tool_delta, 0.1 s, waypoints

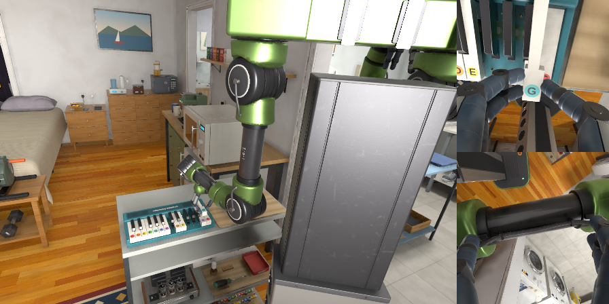R 521 30 824, 0 100 0, 15 0 99, 126, tips 0 -75 146, 12 74 147, -12 74 147. L -71 695 989, -1 100 0, 91 1 42, 17, tips 0 17 145, 12 -17 146, -12 -17 146. Base. Camera 1641, 2 38 92, 100 -6 0

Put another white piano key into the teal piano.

R500500500500500500500 L494454506499499500485t500489496i500511496m500510497 B500500500
